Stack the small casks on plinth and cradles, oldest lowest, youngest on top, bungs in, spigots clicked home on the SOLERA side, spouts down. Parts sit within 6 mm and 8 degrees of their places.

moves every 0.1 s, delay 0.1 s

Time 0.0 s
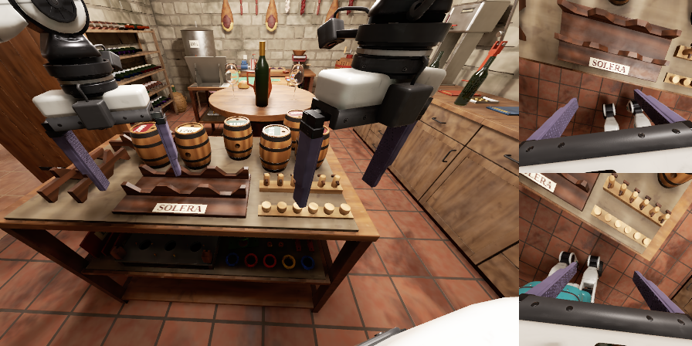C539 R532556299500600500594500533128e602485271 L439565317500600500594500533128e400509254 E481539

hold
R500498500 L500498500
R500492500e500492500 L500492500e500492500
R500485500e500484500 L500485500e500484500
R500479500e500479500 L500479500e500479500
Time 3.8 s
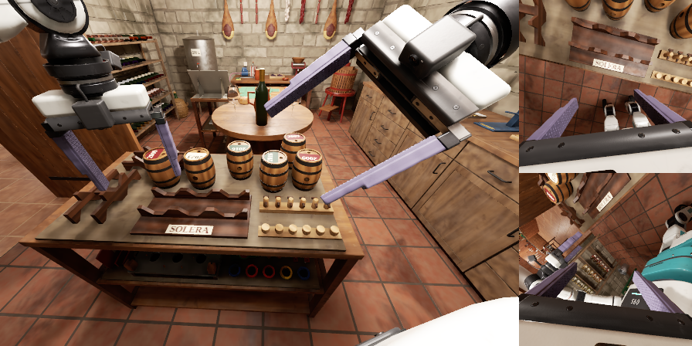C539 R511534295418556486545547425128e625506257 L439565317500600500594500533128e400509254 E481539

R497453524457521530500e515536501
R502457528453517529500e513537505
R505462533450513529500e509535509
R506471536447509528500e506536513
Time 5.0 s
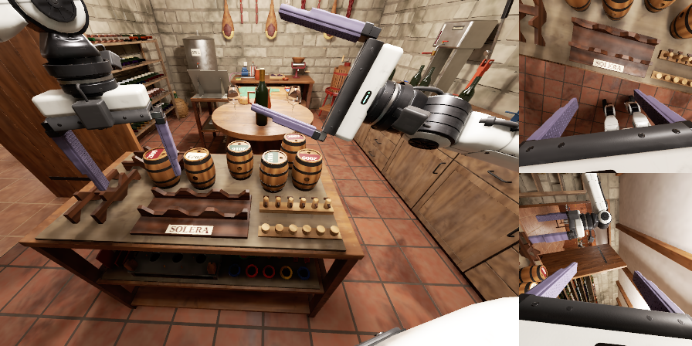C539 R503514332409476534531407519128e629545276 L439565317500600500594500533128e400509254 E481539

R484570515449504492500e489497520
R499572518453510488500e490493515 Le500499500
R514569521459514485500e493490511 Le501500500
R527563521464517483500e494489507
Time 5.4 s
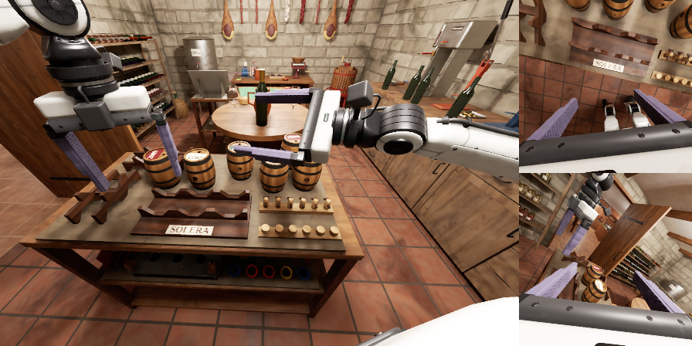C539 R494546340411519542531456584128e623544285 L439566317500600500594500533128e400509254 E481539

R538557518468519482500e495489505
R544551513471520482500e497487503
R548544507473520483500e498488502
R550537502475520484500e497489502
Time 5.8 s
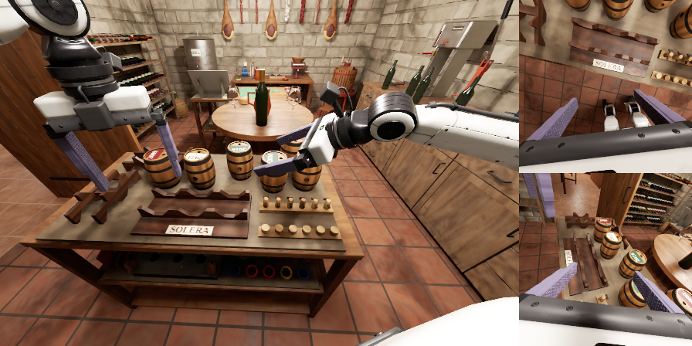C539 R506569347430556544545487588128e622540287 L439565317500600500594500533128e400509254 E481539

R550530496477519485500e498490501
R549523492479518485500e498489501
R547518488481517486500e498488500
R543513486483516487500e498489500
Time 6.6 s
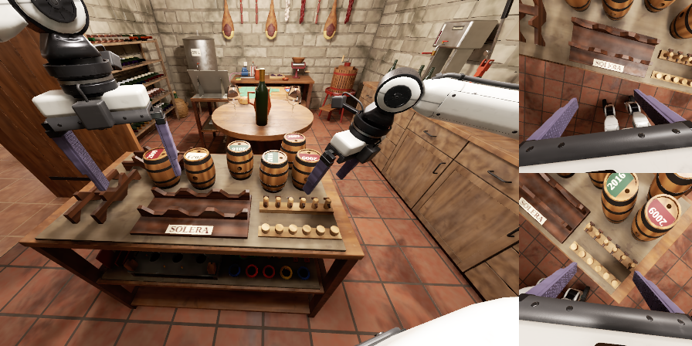C539 R548588339483597516586506550128e621531286 L439565317500600500594500533128e400508253 E481539

R524499488491508492500
R519498489492507493500
R515497491494506495500e499493499
R511498493496504496500
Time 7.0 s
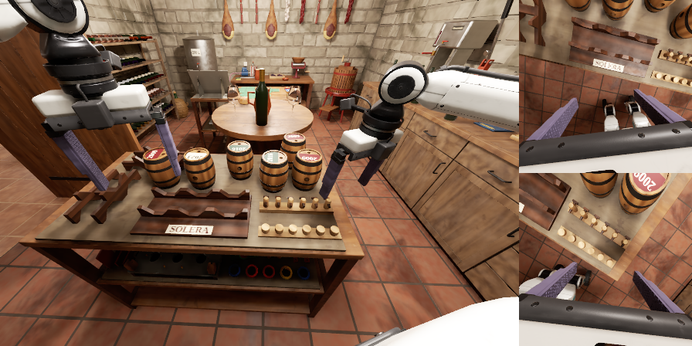C539 R559588334496600504593502537128e621530286 L439565317500600500594500533128e400508253 E481539

R506498496498502498500
R503500498499501499500
R501500500
hold
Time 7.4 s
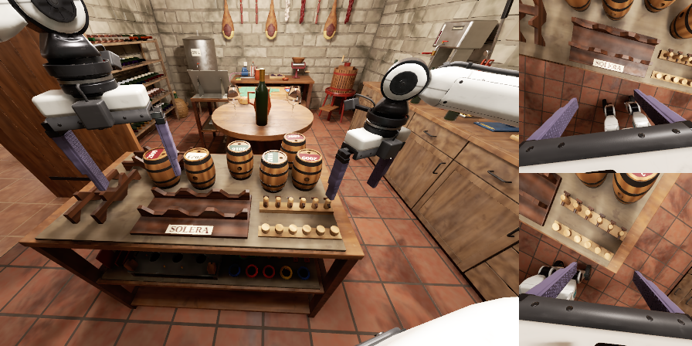C539 R562587332500600500594500533128e622528285 L439565317500600500594500533128e400508253 E481539

hold
R500503501499501500460 L499500498
R501517503493504498460 L491503488500499500500
R502533503486508496460 L480506476500498500500
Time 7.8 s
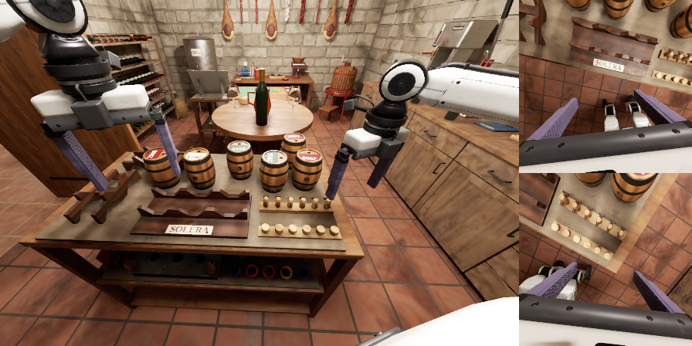C539 R562589332500600498595500532128e621528286 L438565316500600500594500533128e399508253 E481539

R500549499481512495500 L470508465500496500500
R499557495479514496460 L465509457500493500500
R500552490481512497460 L463510453499492500500
R501540489486509498460 L463511452499491500500e469512451
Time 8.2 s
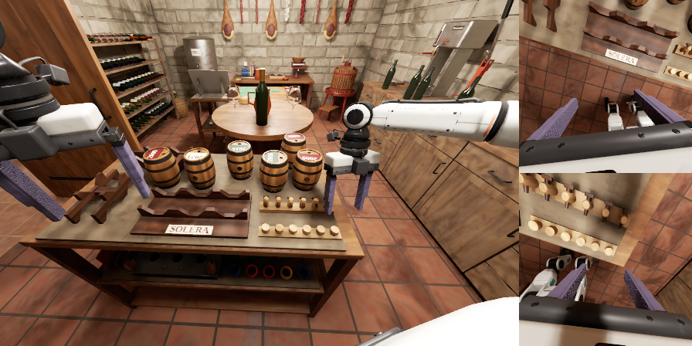C539 R563607331504596472599501516087e612529297 L427568302500600501592500539128e386511240 E481539

R501522492493505499470 L463511452499491500500e473514449
R500507497 L463510452499491500500e477518448
L462510452499491500500e481523447
Re502503499 L462511453499491500500e486527447
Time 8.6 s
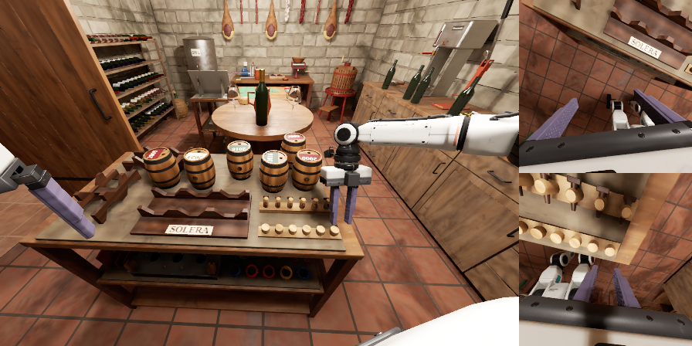C539 R563619328503591459600500508036e607533302 L409574279500600501585499552128e374518217 E481539

L462511453499492500500e491530447
L463510454498493500500
L468509460498495500500
L476507469499497501500
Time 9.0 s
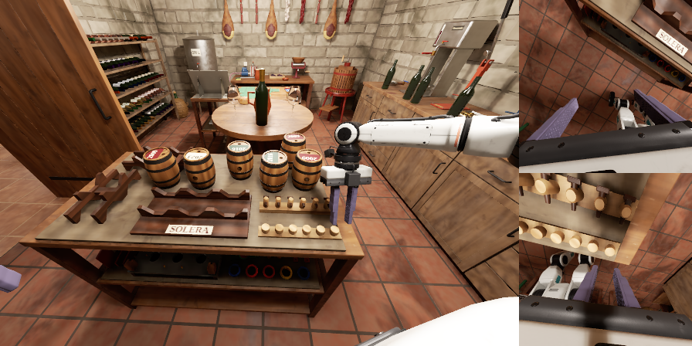C539 R563618328503591459600500508036e608534301 L393578259501600501579499562128e369531193 E481539

L486503483499498501500
hold
L499500500
hold
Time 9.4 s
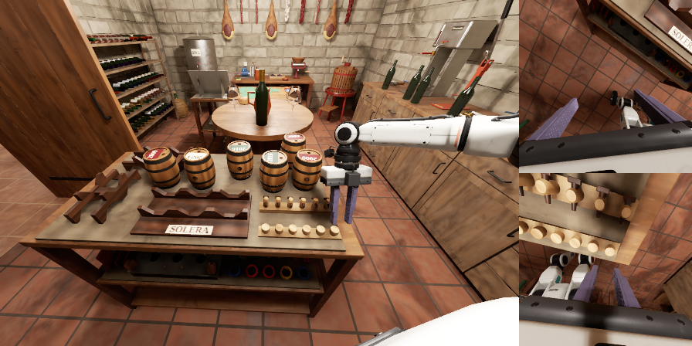C539 R563618328503591459600500508036e608534301 L388579253500600500577500564128e370538184 E481539

B501500500
B509500496
B523500491
B538500485
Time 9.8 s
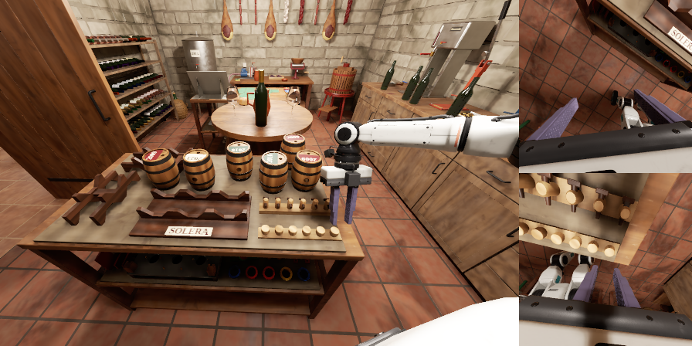C539 R563618329503592460600500508036e607534302 L388579253500600500577500564128e370538184 E481539

B549499480
B554499477
L500500501 B553499478
B547499481
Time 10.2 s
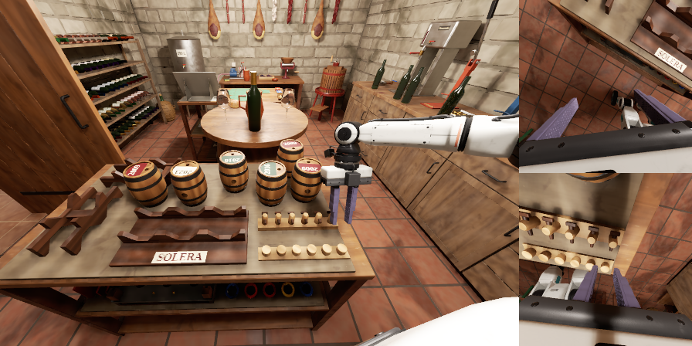C539 R563618328503591459600500508036e608534299 L388580253500600500577500564128e371538180 E481539

B536499485
B522500491
hold
hold
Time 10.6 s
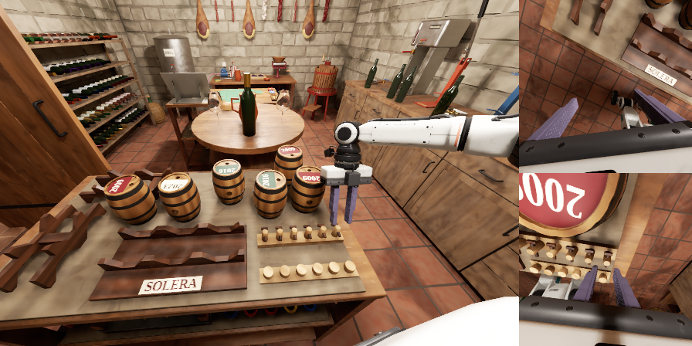C540 R563618328503591459600500508036e608533300 L388580253500600499577500564128e370537184 E481539

hold
hold
hold
L500500500
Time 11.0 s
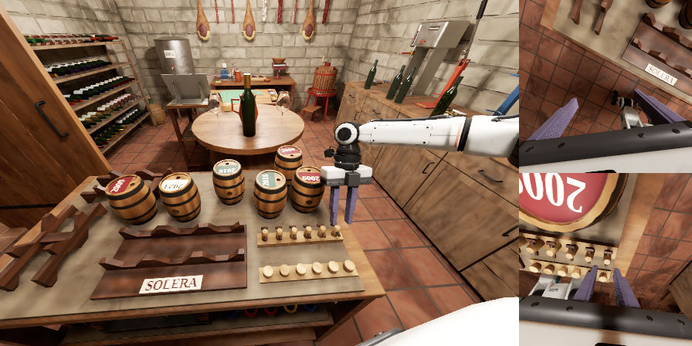C539 R563618328503591459600500508036e608534301 L388580253500600500577500564128e370538185 E481539

hold
hold
hold
R501510500
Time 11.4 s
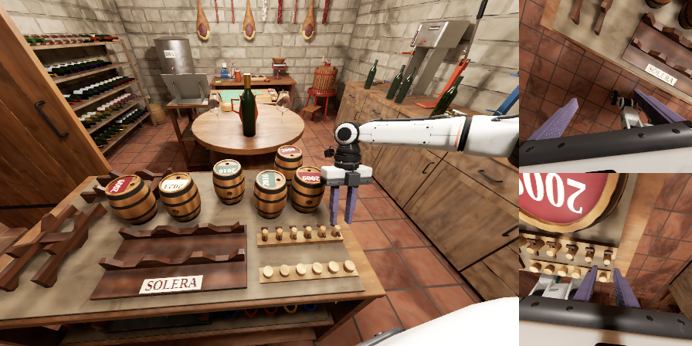C539 R563618328503591459600500508036e608534301 L388580253500600500577500564128e370538185 E481539

R502520500
R502525500e498513503
R500524500500501500500e499513502
R500519499e499511502
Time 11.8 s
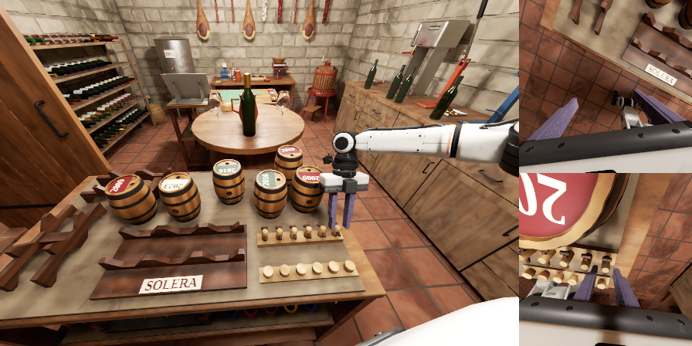C539 R564625328503591459600500508036e607536302 L388579253500600500577500564128e370538185 E481539

R500514500e498505502
R500508500e499503501
hold
hold
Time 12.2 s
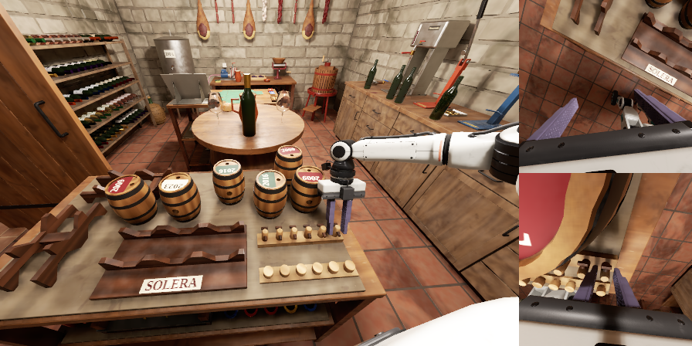C539 R564632328503591459600500507036e606540303 L388579253500600500577500564128e370538185 E481539

hold
R500500500500500500464
hold
hold
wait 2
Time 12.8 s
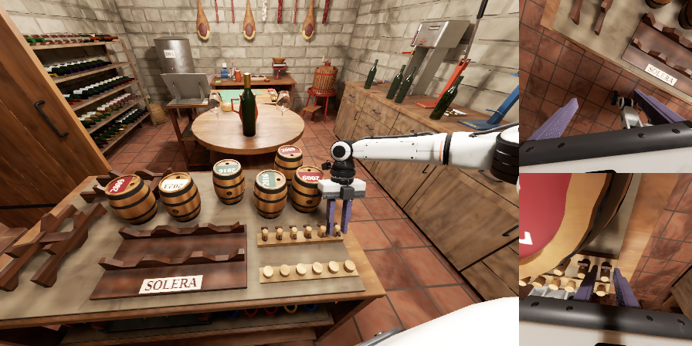C539 R564632328503591459600500507030e606540303 L388579253500600500577500564128e370538185 E481539

hold
R500498500
R500492500
R499483501
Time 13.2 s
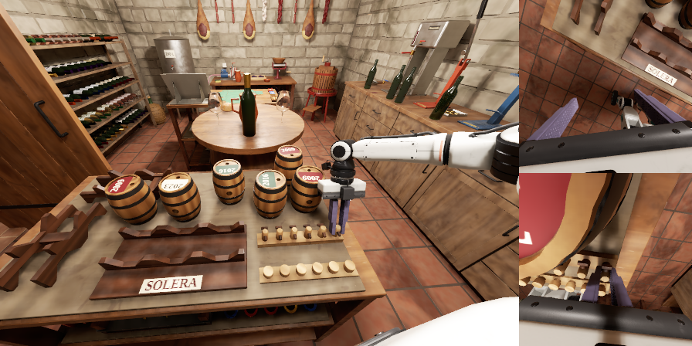C539 R564631328503591459600500507020e606540303 L388579253500600500577500564128e370538185 E481539

R497470500501497501500
R493459500502493503500
R486452500504481508500
R480449501507469512500e504483494
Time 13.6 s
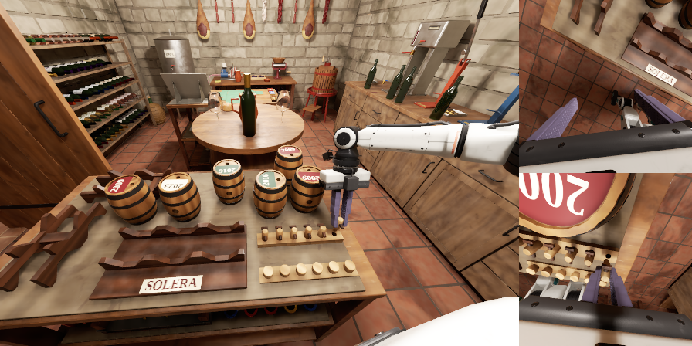C539 R563622328503592461599502510020e609536301 L388579253500600500577500564128e370538185 E481539

R476451503509461514500e500482497
R472455506510457514500e496484500
R466463512511455512500e488487507
R460472517511454510500e480488513
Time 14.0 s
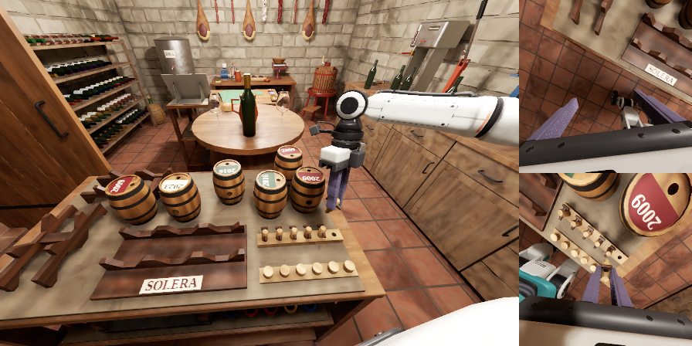C539 R553600329502596473581514557020e609529299 L388580253500600500577500564128e370538185 E481539

R455483522511454508500e473488517
R453491526512454507500e471491517
R453496528512454505500e468494517
R453498529513454503500e467496516
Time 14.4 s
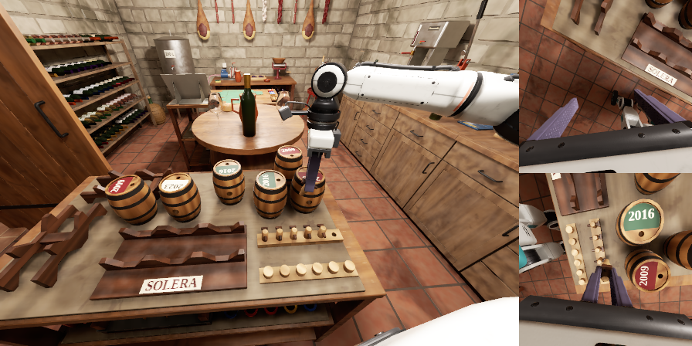C539 R533589339500600493514507599020e598524306 L388580253500600500577500564128e370538185 E481539

R452498529514453500500e465497515
R452499529514453498500e464498513
R452499529514454496500e462498511
R453498530514454494500e462499509
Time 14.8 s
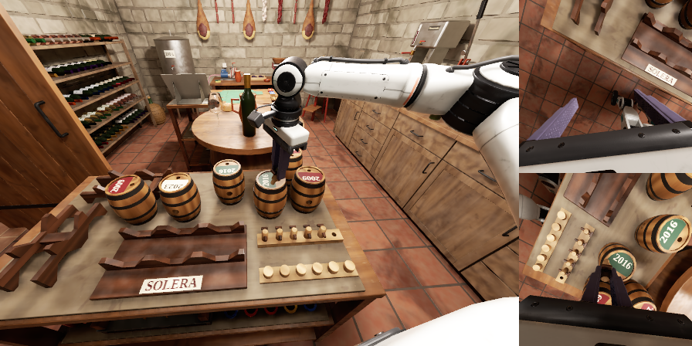C539 R512588351498599511446490583020e582523313 L388580253500600500577500564128e370538185 E481539

R453498530514455492500e461499507
R452498530515456490500e459500505
R451498530515458489500e455501503
R450498530513462488500e451504500
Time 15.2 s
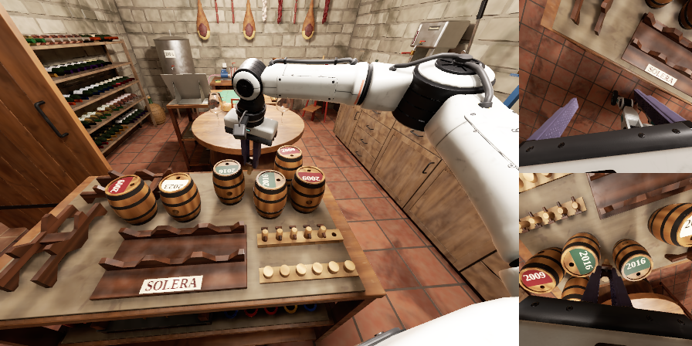C539 R491587363496596529404488527020e563522316 L388580253500600500577500564128e370538185 E481539

R456498527509475492500e454505497
R465499521505487496500
R481499513503495499500
hold
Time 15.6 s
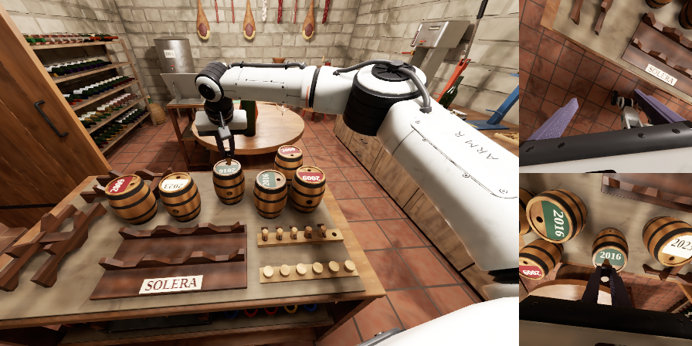C539 R472586374495592539401500486020e543524315 L388579253500600500577500564128e370538185 E481539

R501500502
hold
R500501502
R499505508
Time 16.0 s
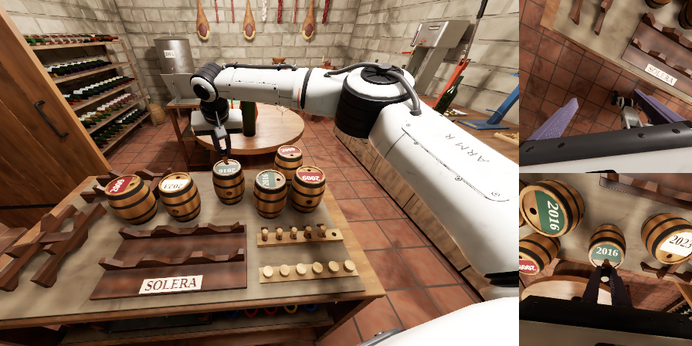C539 R470586375494591540401500485020e541524315 L388579253500600500577500564128e370538185 E481539

R498509515500501500500
R498512520
R497512520
R498512513
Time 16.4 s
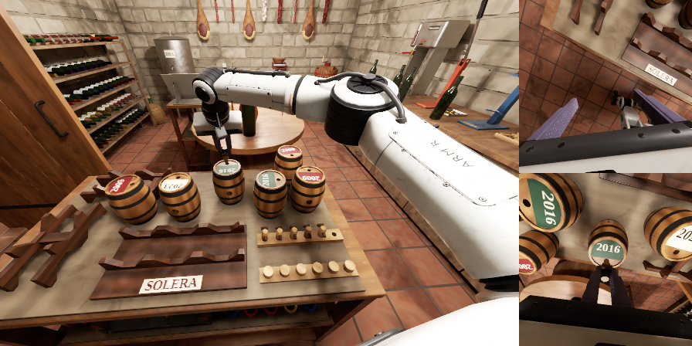C539 R469589381494592540401500486020e537528314 L388579253500600500577500564128e370538185 E481539

R499511506
R500511502
R499511501
R500511500
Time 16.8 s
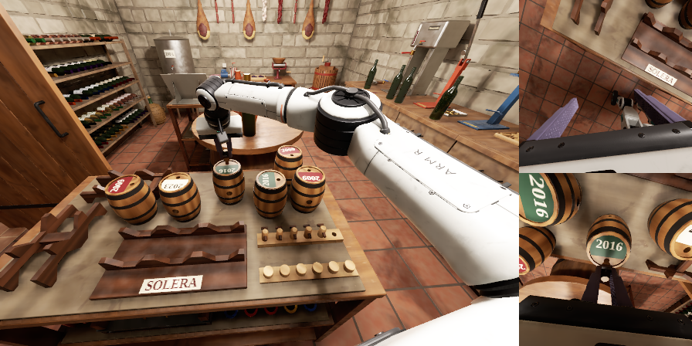C539 R469594385494591540401500486020e534532314 L388579253500600500577500564128e370538185 E481539

R500509500
R500505500
R500502500
hold
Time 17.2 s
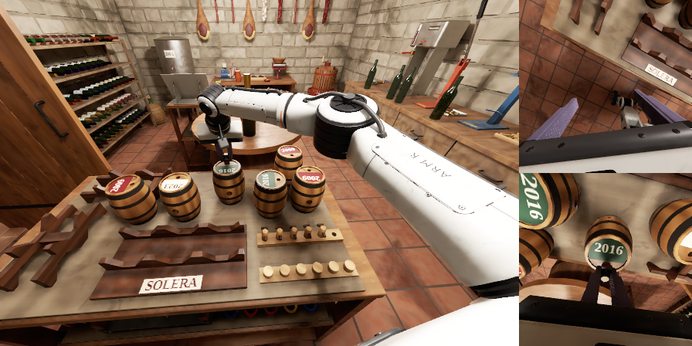C539 R469598385494591541401500486020e534534314 L388579253500600500577500564128e370538185 E481539

hold
R500505501
R500509502
R500511502
R500514502
hold
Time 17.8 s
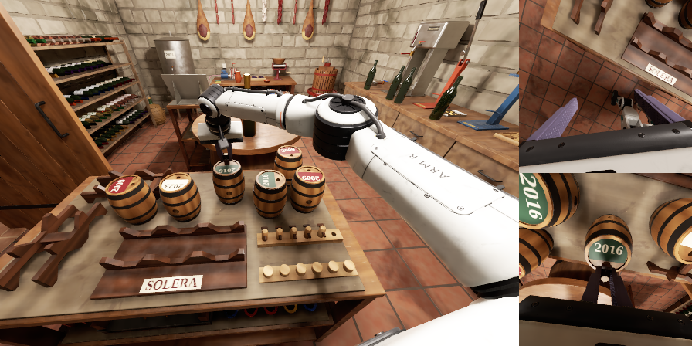C539 R468598386494591541401500486020e534534315 L388579253500600500577500564128e370538185 E481539

hold
R500508501
R500504500
R500500499
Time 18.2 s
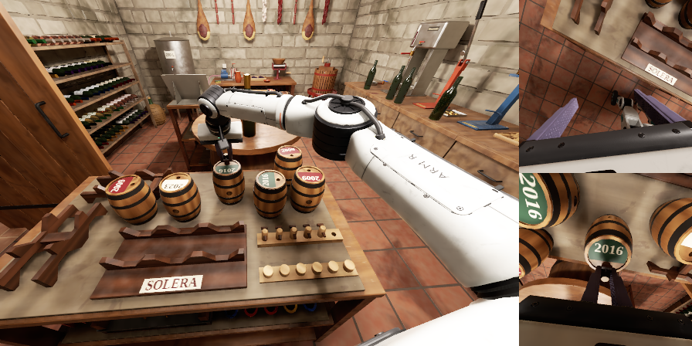C539 R468598386494591541401500486020e533534315 L388579253500600500577500564128e370538185 E481539

R501498499
R501497499
R500497499
R500497499499501500500
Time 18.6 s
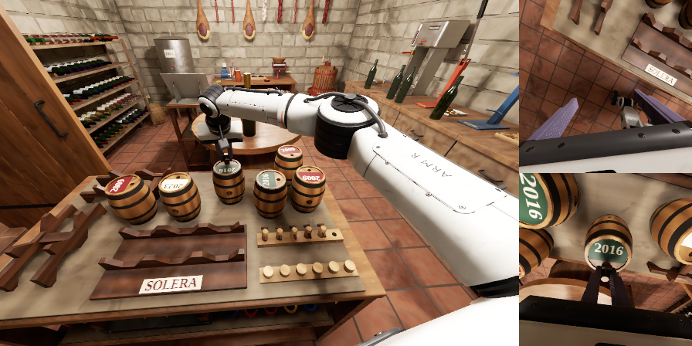C539 R469598385494591541401500486020e534534314 L388579253500600500577500564128e370538185 E481539

hold
hold
hold
R500498499500500500516
hold
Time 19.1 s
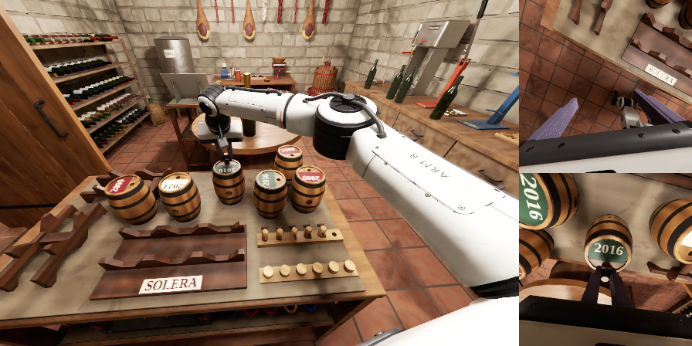C539 R469598385494591540401500487020e534534314 L388579253500600500577500564128e370538185 E481539

hold
hold
hold
hold
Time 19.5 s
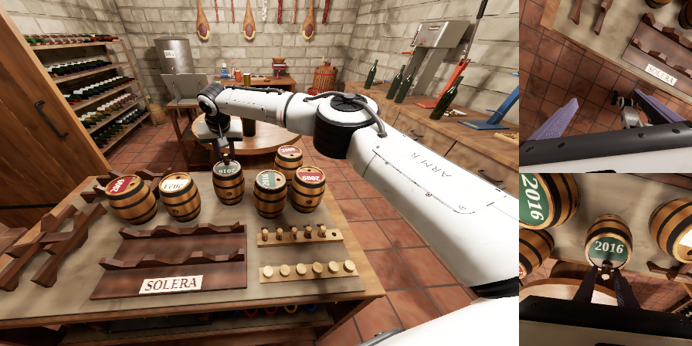C539 R469597385494591540401500487036e534534314 L388579253500600500577500564128e370538185 E481539

R500496500
R500488500e500492498
R501477499e500486498
R504465497e504481498
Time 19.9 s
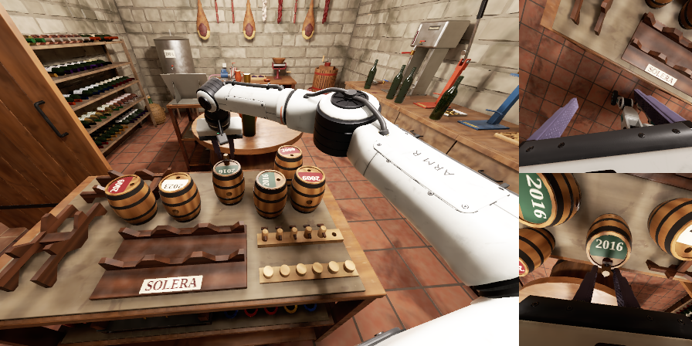C539 R469594385494591540401500487036e534532314 L388579253500600500577500564128e370538185 E481539

R514468490499500500500e520480502
R530484480497500500500e544483507
R543499473495501500500e556488508
R550504468493501499500e559491504
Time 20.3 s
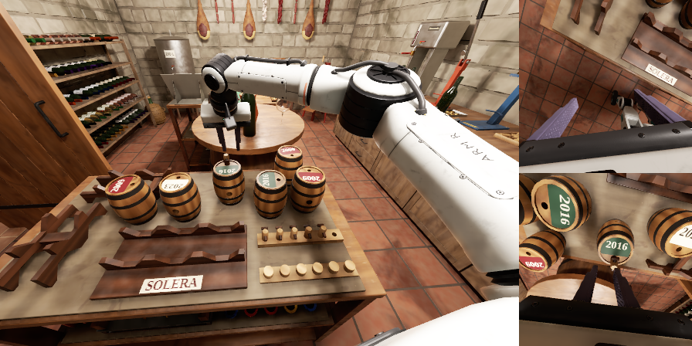C539 R478583379494592538401499487036e544524315 L388580253500600500577500564128e370538185 E481539

R553505464491501499500
R554506463491501499500
R554510463490501499500
R553516464490501499500e550505490
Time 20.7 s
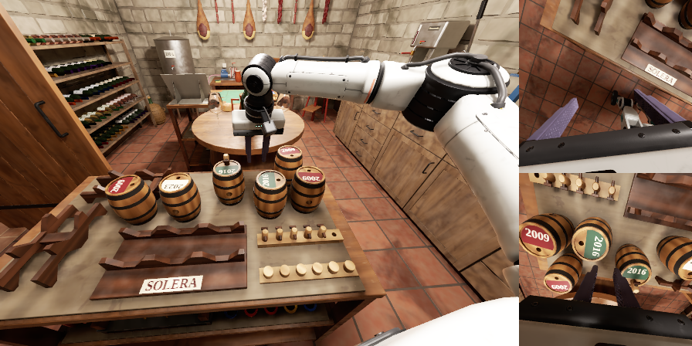C539 R500585363495596528401499489036e570522315 L388580253500600500577500564128e370538185 E481539

R551522465490501498500
R549528466491502498500
R547533466491502498500
R547536467490501498500
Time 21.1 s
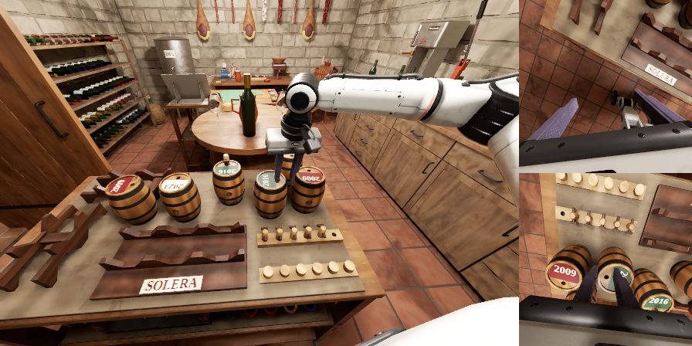C539 R522595349497599516400499491036e591526310 L388580253500600500577500564128e370538185 E481539

R546536468490501499500
R545536469491501499500e535515477
R543534471493501499500
R536528475495501499500
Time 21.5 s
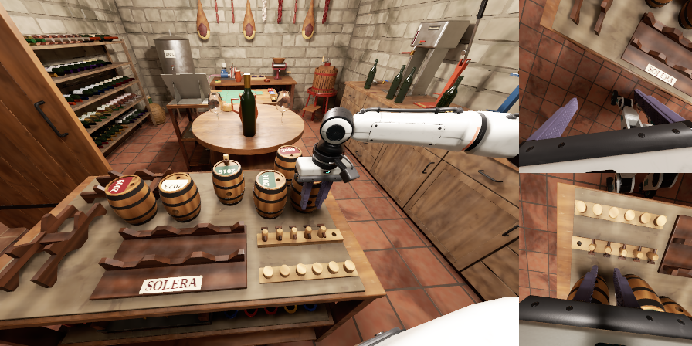C539 R540609337499600505400499492036e608534301 L388580253500600500577500564128e370538184 E481539

R527522481
R514512490
R505504497499500499500
hold
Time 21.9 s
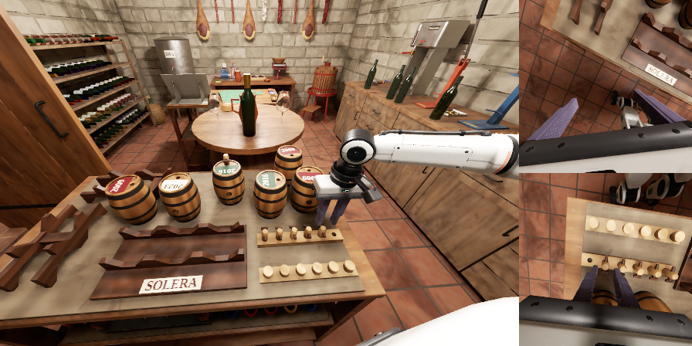C539 R551618328499600501400499493036e617539293 L388579253500600500577500564128e370538185 E481539

hold
R500510500
R499520499
R499524500
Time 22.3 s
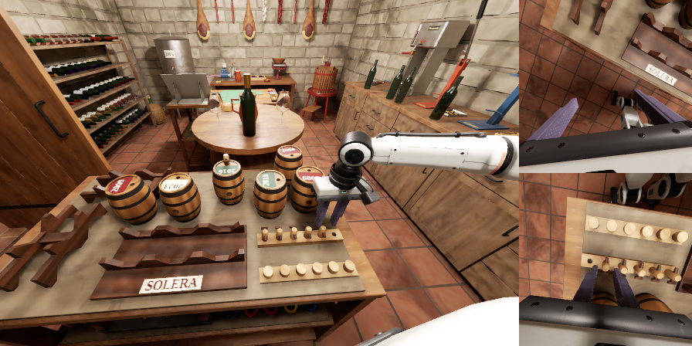C539 R552622328500600500400500493036e617539294 L388579253500600500577500564128e370538185 E481539

R499523500
R500520500
R500514500
R500507500
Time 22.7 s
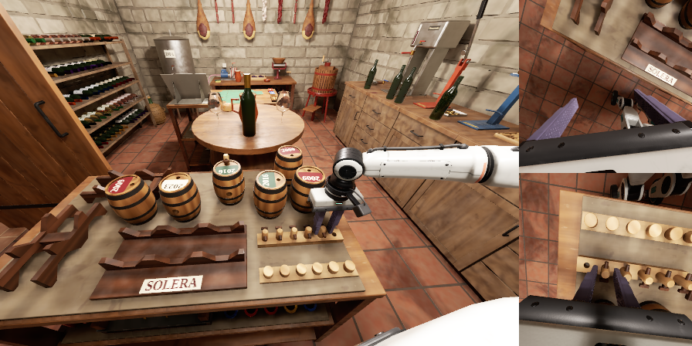C539 R552631328500600500400500493036e615542295 L388579253500600500577500564128e370538185 E481539

hold
hold
hold
R500500500500500500465
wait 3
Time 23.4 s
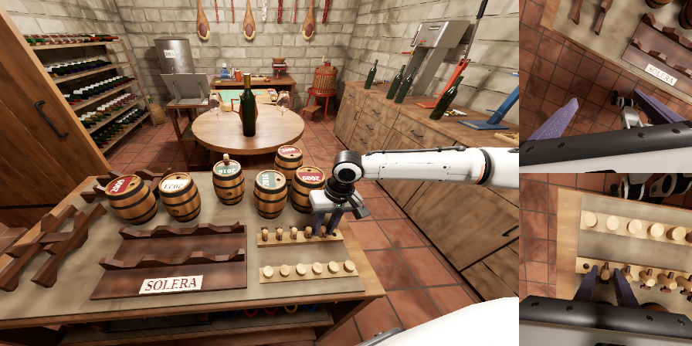C539 R551632328500600500400500493036e615542295 L388579253500600500577500564128e370538185 E481539

hold
hold
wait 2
R500496500
R500489500
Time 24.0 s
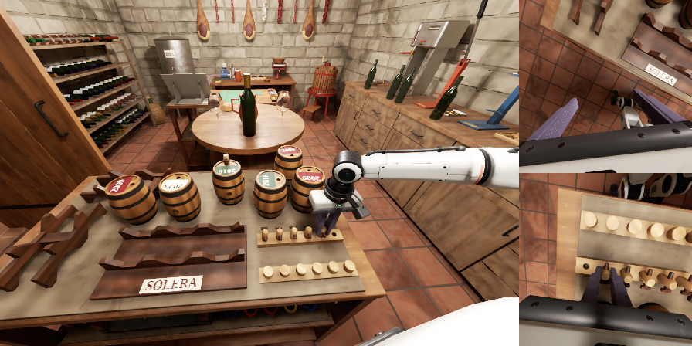C539 R551632328500600500400500493020e615542295 L388579253500600500577500564128e370538185 E481539

R500478502500503500500e501491498
R500467504500510500500
R499463509500522500500
R498466513500537500500
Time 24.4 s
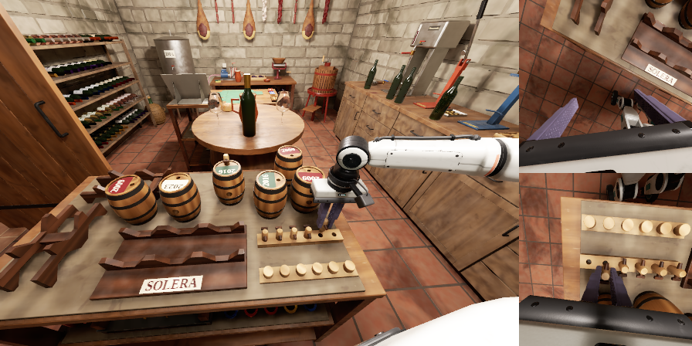C539 R551623329500600500400500500020e616539294 L388580253500600500577500564128e370538185 E481539

R498470516500546500500
R498472516500549500500e494489505
R498473515500549500500e492488506
R498473515500549500500e492489506
